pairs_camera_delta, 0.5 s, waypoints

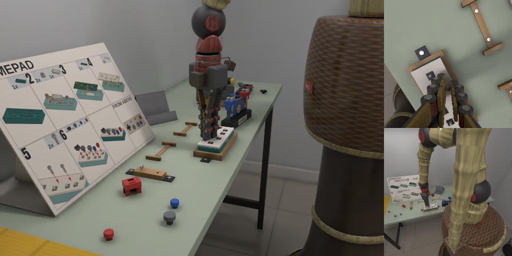R 40 9 925, 0 94 35, -71 -24 66, 8. Base. Camera 382, 0 -94 -35

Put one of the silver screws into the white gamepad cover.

position x=-1 y=-2 z=+7 rotation rx=+0.2 ry=+60.7 rz=+22.8 grip=-8 | base forward=+0 left=+0 turn_left=+0.0
